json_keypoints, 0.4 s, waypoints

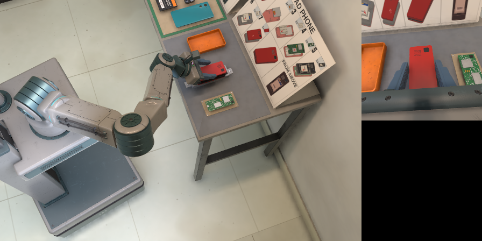R 633 -122 70, 78 -17 -60, -21 -98 0, 49. Base. Camera 158 -659 1397, 20 30 -93, 85 -52 1
{"arm": {"points": [539.3, -101.8, 141.8, 640.6, -88.9, 70.1, 626.0, -156.1, 70.3]}, "base": [0.0, 0.0, 0.000]}

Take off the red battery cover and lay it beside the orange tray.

{"arm": {"points": [521.4, -51.7, 140.0, 621.8, -43.2, 68.2, 609.0, -101.8, 68.5]}, "base": [0.2, 0.0, 0.000]}
